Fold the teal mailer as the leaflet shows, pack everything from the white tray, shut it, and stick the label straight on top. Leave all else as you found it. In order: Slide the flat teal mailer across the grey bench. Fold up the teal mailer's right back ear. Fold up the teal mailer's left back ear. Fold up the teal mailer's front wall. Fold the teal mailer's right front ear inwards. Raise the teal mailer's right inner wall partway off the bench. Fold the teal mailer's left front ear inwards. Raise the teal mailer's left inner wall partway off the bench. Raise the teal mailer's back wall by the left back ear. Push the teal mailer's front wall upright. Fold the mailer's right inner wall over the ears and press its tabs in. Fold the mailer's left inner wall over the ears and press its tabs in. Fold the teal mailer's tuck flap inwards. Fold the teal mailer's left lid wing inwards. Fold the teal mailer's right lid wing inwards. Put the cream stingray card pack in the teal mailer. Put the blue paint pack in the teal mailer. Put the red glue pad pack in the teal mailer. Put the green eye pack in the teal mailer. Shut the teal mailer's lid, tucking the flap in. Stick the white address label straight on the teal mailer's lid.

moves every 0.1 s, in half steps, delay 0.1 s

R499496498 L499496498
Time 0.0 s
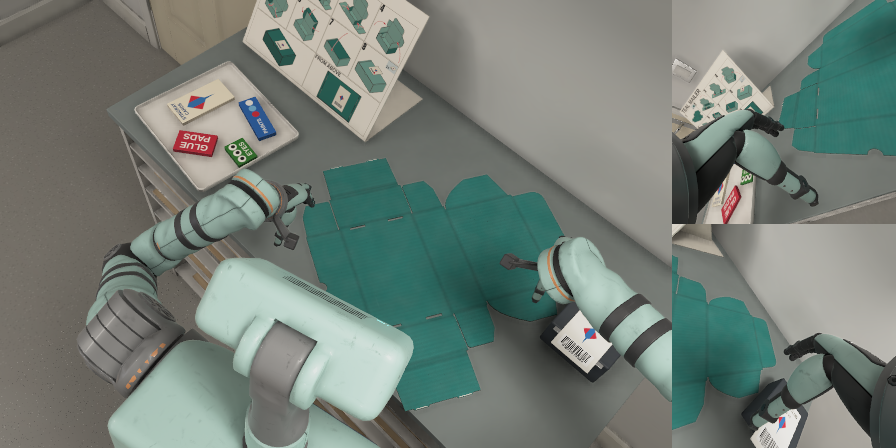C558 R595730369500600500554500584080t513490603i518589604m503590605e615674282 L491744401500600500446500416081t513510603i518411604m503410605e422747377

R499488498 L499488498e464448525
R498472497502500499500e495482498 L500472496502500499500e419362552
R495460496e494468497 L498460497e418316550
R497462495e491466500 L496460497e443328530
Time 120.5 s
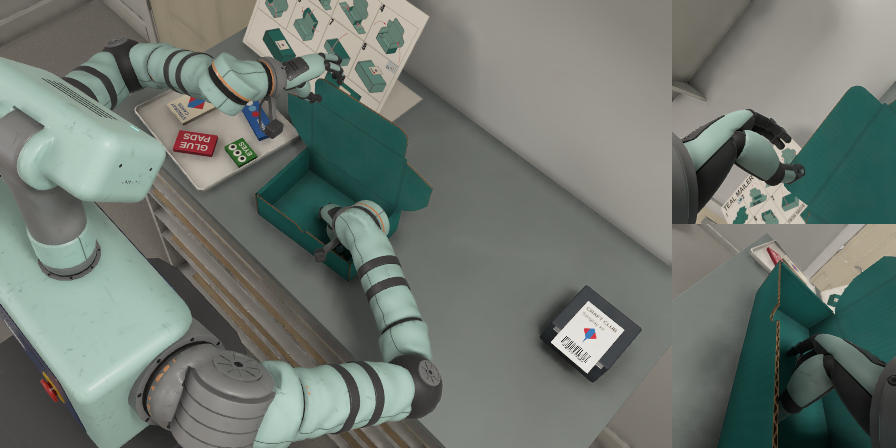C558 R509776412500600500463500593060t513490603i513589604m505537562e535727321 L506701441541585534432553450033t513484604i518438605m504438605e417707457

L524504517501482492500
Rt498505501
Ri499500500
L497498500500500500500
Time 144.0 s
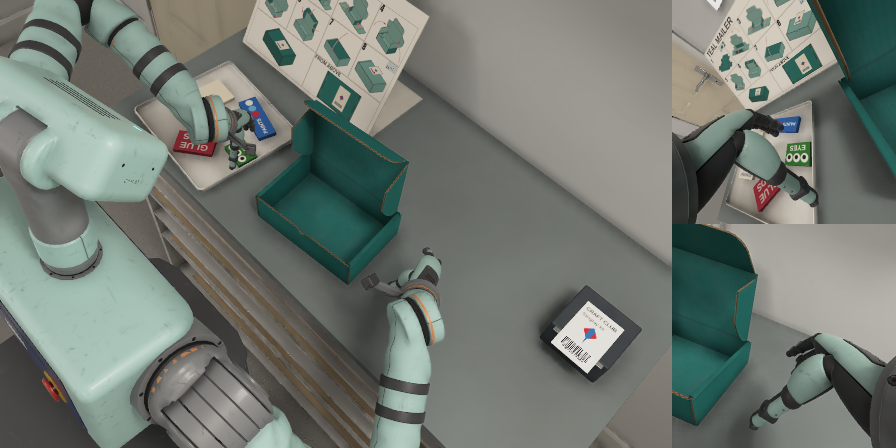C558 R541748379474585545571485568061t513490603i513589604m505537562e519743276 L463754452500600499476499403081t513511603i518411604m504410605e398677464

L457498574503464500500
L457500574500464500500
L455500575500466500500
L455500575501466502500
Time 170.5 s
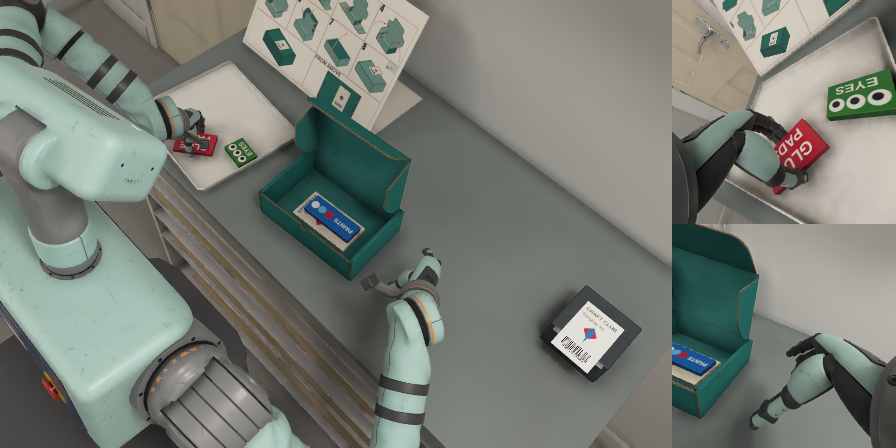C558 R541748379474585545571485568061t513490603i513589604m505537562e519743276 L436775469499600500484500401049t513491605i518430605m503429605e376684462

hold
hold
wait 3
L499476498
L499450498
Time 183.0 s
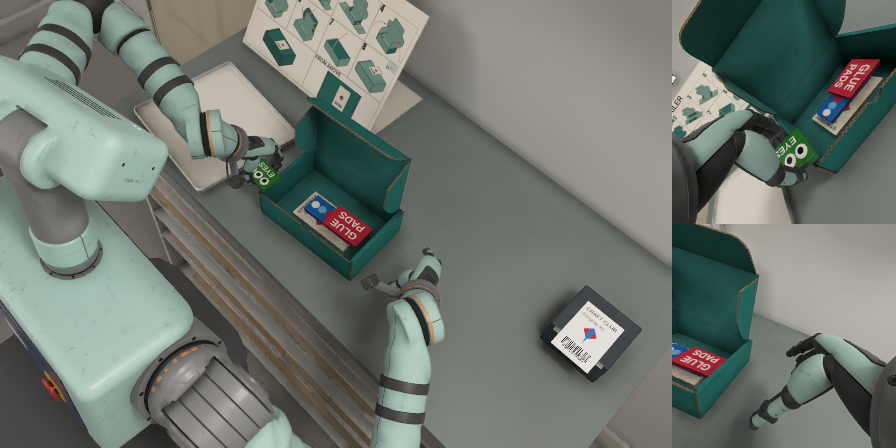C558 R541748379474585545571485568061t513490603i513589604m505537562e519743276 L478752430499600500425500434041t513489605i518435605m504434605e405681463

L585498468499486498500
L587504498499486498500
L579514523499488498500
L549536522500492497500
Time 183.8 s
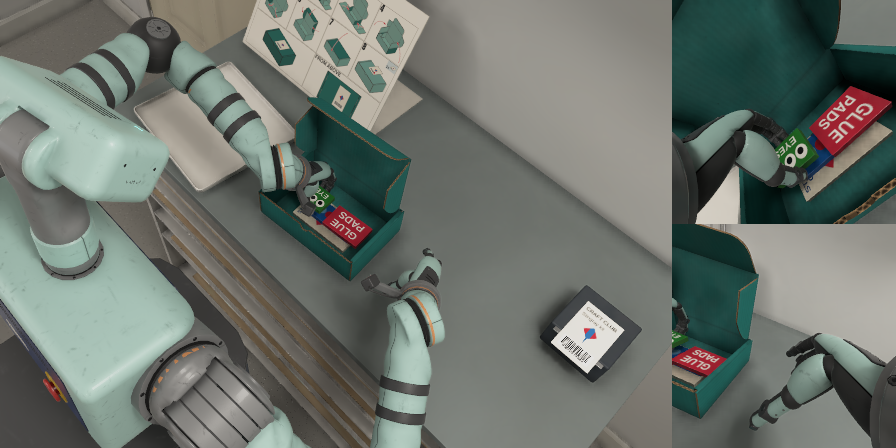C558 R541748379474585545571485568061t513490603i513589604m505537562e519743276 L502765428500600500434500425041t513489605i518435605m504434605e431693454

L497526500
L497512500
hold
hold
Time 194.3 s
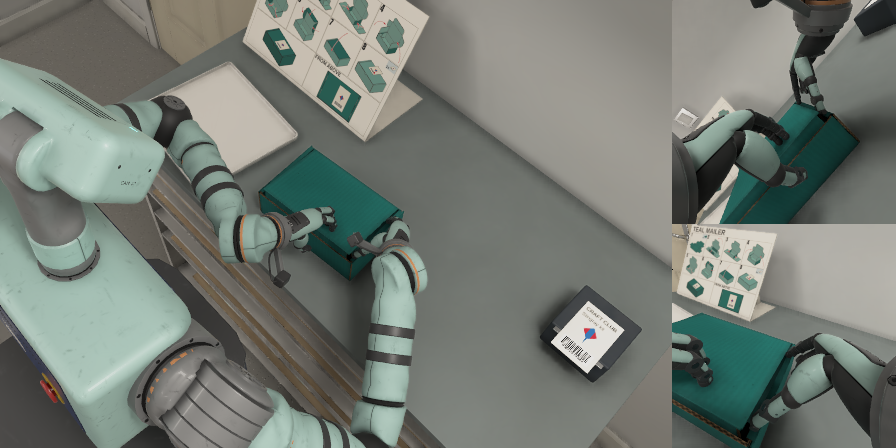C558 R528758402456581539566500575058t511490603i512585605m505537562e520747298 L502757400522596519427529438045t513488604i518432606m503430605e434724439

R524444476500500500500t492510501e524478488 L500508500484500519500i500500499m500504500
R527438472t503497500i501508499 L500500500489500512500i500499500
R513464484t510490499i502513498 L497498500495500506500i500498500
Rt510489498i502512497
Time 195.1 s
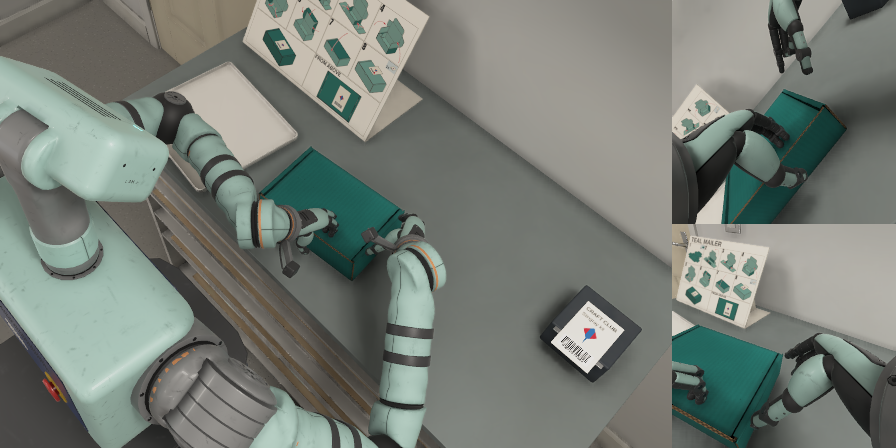C558 R533748398456581539566500575058t512490603i513585605m505537562e525743296 L502759399510599508425513436043t513489604i518432605m503435605e434722440

R496498498 L497492500m500498500
L497492500
Lm500498500
hold
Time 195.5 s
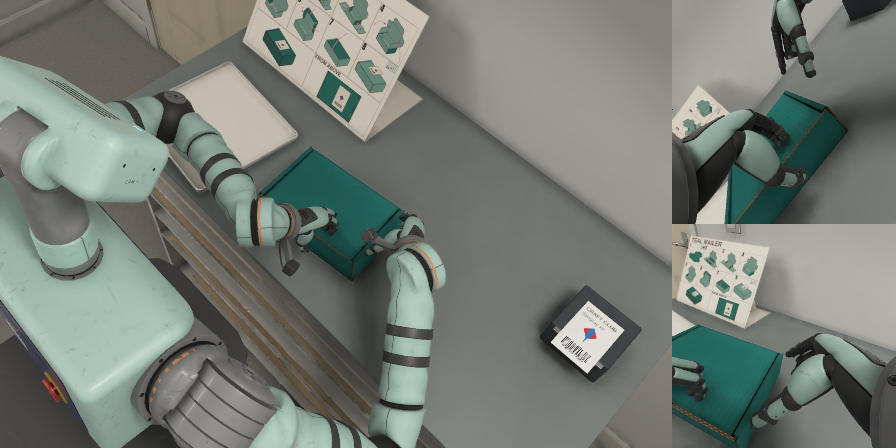C558 R533748397456581539566500575060t513489603i513588604m505537562e525743296 L502757399510599508425513436044t513489604i518432605m503433605e434722440

hold
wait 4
Re516484491
Re541456479
R498496501e555436474
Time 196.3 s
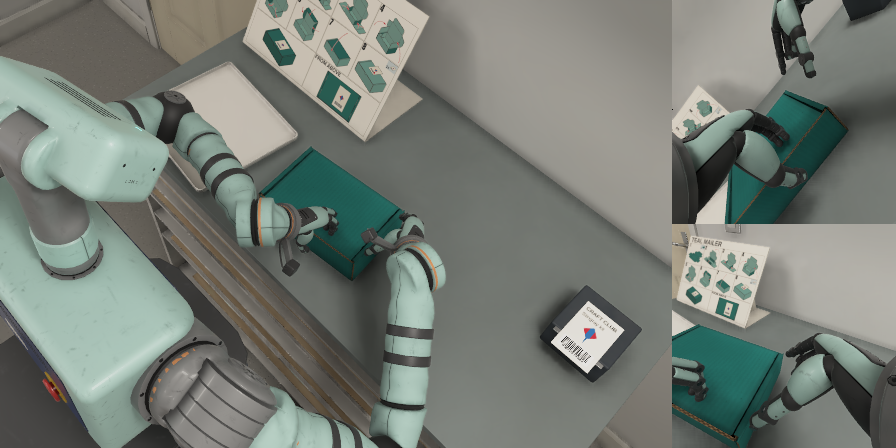C558 R533748397456581539566500575060t513489603i513588604m505537562e526741295 L502757399510599508425513436044t513489604i518432605m503432605e434722440

Re554428477
Re549426483
Re541430489
hold
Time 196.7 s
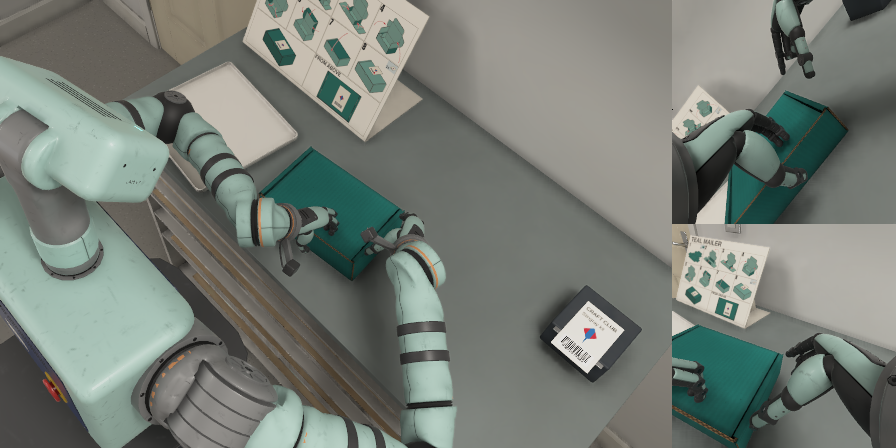C558 R533748398456581539566500575060t513489603i513588604m505537562e538726290 L502757399510599508425513436044t513489604i518432605m503432605e434722440

Re507486500
R497498500
hold
hold
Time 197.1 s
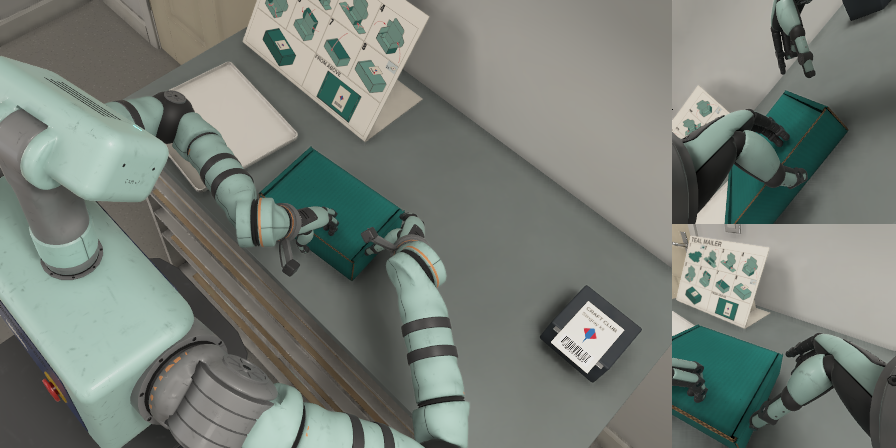C558 R533748398456581539566500575060t513489603i513588604m505537562e541721289 L502758399510599508425513436044t513489604i518432605m503432605e434722440

hold
Rm500500502
Ri502501500m500502515
Ri504501500m499515532
Ri504501500m498543538
Rm499546527
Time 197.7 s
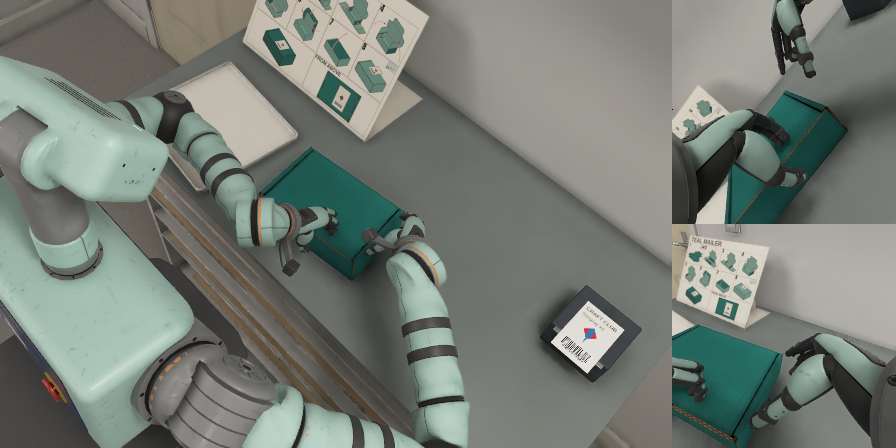C558 R533748398456581539566500575062t513489603i515589604m505539579e541721289 L502758399510599508425513436044t513489604i518432605m503432605e434722440

R497496500m500536510
Rm500519500
Rm500508499
hold
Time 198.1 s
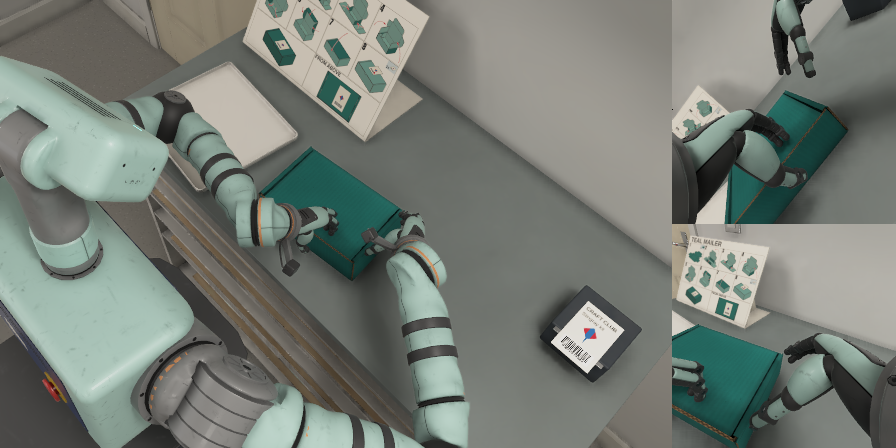C558 R533748397456581539566500575080t513489603i517589604m503586606e541721289 L502758399510599508425513436044t513489604i518432605m503432605e434722440

R497488500502502496500t500510501i500495501m500494500 L498488501500506500500t500497500i500502500
R498466497504504488500t500515501i500490501m500488500 L497468502500520500500t501486498i500509499m500504499
R505456487506506481500t500515501i500488501m500488500 L491456509500532500500t500497500i500502500m500501500
R522464472507510475500t500512500i501488500m500488500 L488458521501534502500t500502500m500502500
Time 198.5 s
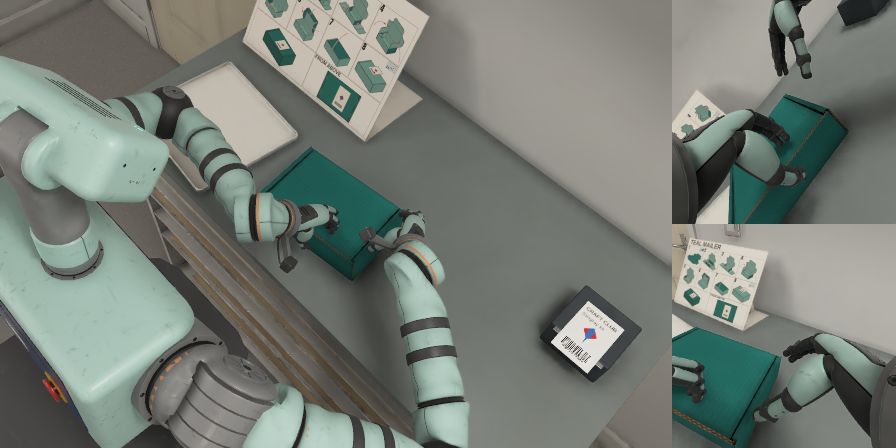C558 R533745397460582541567497574073t513498604i517583605m503583605e541720288 L502755400510599508420513441038t513485604i518435605m503433605e434719442

R538478456509510471500t500513500i501489500m500488500 L483470531500534503500m500500501
R551494444510510469500t500513500i500489500m500488500 L478480542498536501500
R560506439510512469500t500505500i500488500m500488500 L476488549500536500500
R562510435510512469500t500503500i500495500m500495500 L473494553500536500500e422462542
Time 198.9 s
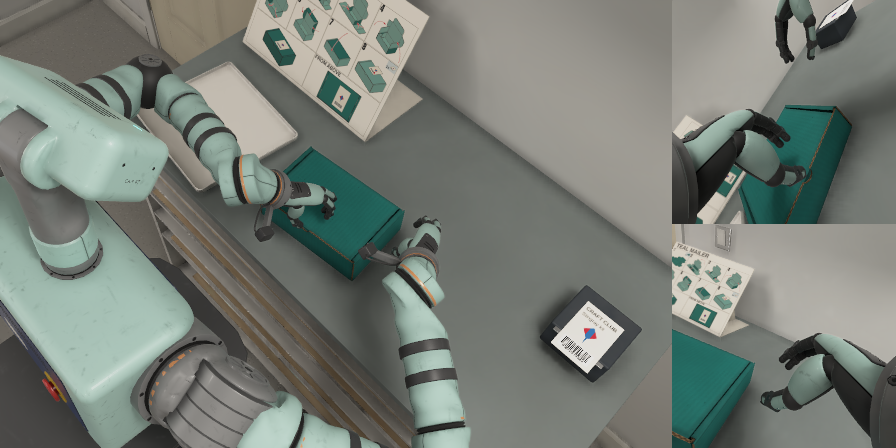C558 R542741388480585549570477568042t513513605i518569605m503568605e539718277 L499748406511599505407512465039t513486604i518435605m503434605e423711453

R562508435508512470500t500503500i500494500m500496500 L475494554498536501500e425460536
R563508436508512470500i500497500m500498500 L475492554500536503500
R565510435510512469500t500507499i500493499m500496499 L473492553500534503500
R563512434510512469500t500501500i500499500m500499500 L473494553498534501500
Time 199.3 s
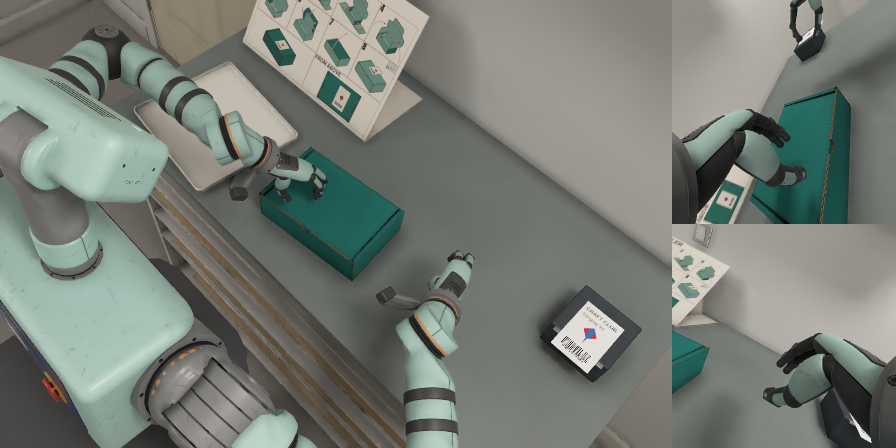C558 R558743374505583555568457560030t513518605i518561606m503561605e531718262 L494747418511599502401511492040t513487604i518435605m503434605e406702461

R563510436510512469500 L473494553498536501500
R564510438511514468500 L473492553501536502500
R564512438511514468500 L475492552501536502500
R565512435510512469500 L476492553498536501500
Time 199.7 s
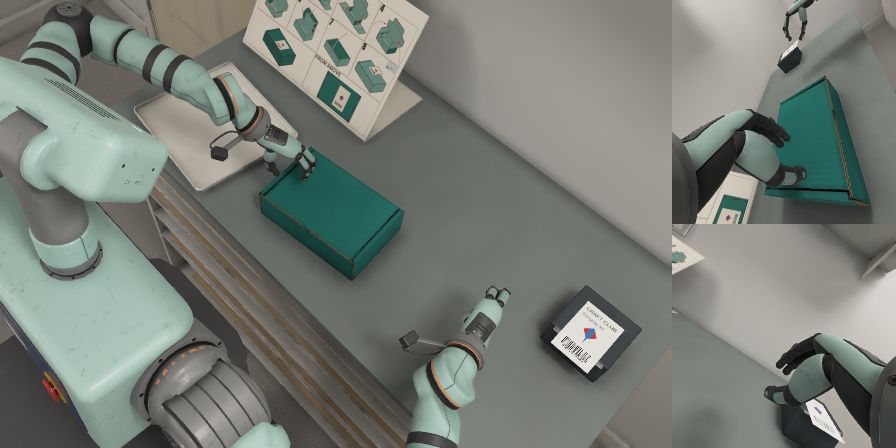C558 R573745360529574560559437550028t513519605i518559606m503560605e520726254 L488746430509600499402509518040t513487604i518435605m503434605e394693463

R565510435510512469500 L476494553500536500500
R563510436510514469500 L476494553501536502500
R564512438510514469500 L478494542501528502500
R564512438510512469500 L488494518500516500500
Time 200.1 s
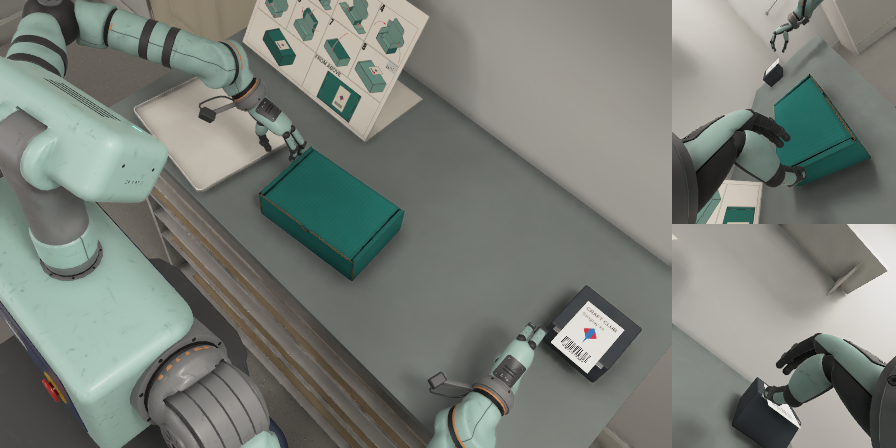C558 R589748346551560561546421540028t513519605i518559606m503560605e507738255 L483745442508600497410509544040t513487604i518435605m503434605e388689464

R550510450509510474500
R523504474
hold
hold
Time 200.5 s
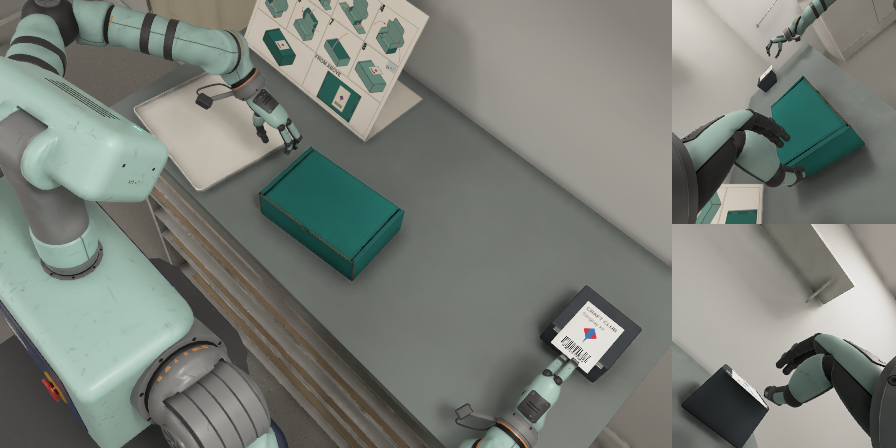C558 R600750335564547561534412532028t513519605i518559606m503560605e503747263 L482745445508600496414509550040t513487604i518435605m503434605e388690464

hold
R498496501
hold
hold
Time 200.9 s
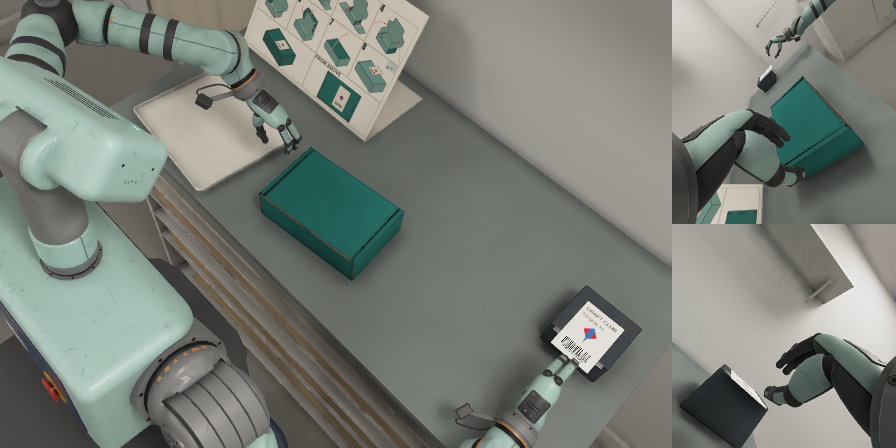C558 R600750335564547561534412532028t513519605i518559606m503560605e503747263 L482745445508600496414509550040t513487604i518435605m503434605e388690464

L498496497
hold
hold
hold
R507516507t500503500i500497500m500499500
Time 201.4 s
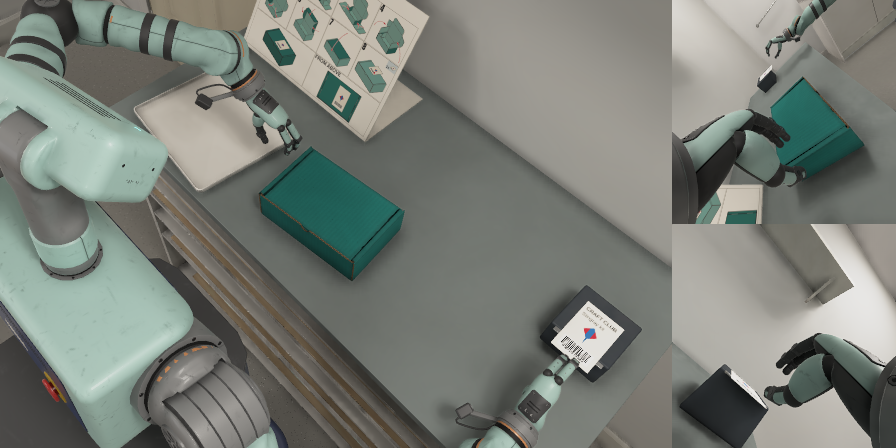C558 R600750336564547561534412532028t513519605i518559606m503560605e503747263 L482745445508600496414509550040t513487604i518435605m503434605e388690464

R519534516500502500500t501510498i500493498m500497499
R522538521t500505499i500496499m500498499 L500498500
R522536521500502500500t500499500i500502500m500499500
R521524519
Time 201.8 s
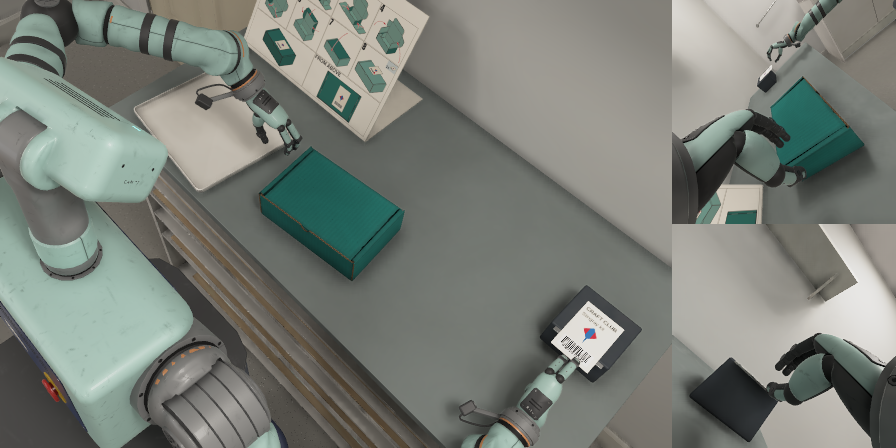C558 R603756339565547560534412532018t513525604i518554604m503558605e505749269 L482745445508600496414509550040t513487604i518435605m503434605e388690464

R521510519
R521500519
R517496517
R510496510
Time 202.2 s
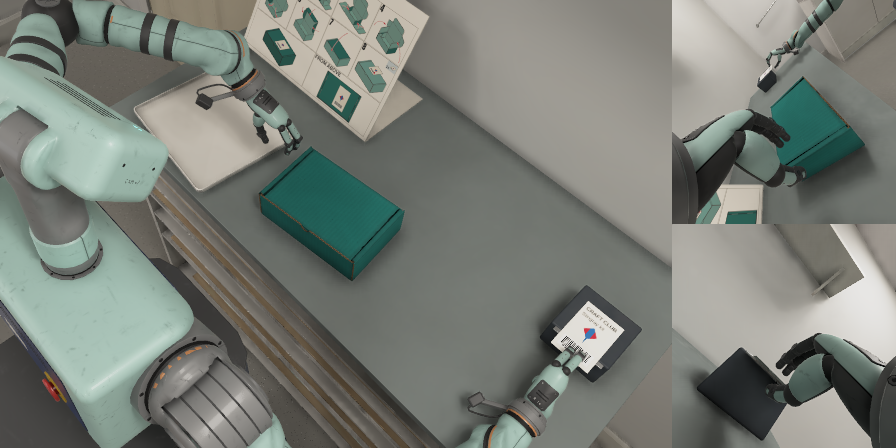C558 R609760343565547560534412531024t513522604i518558605m503558605e509750277 L482745445508600496414509550040t513487604i518435605m503434605e388690464

hold
hold
hold
hold
hold
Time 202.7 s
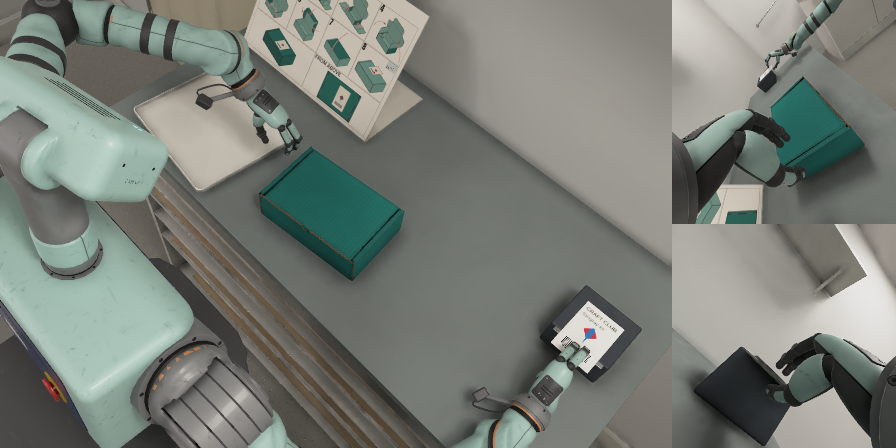C558 R610760345565547560535412532024t513521604i518558605m503558605e511750278 L482745445508600496414509550040t513487604i518435605m503434605e388690464

hold
R499496498
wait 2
Rt500502500i500498500m500498500
Rt500504500i500496500m500495500
Rt500504500i500496500
Rt500504500i500496500m500495500
Rt500503500i500496500m500495500
